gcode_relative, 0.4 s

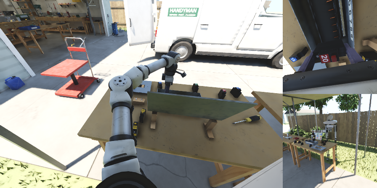R 737 -396 142, 0 -1 -100, -86 50 -1, 76. Base. Head -20 41. Camera 250 -29 592, 71 -26 -65, -34 -94 0

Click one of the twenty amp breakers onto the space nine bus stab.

G91 G1 X-0.7 Y1.7 Z-36.3 A-0.2 B-0.5 C0.0 S66.8
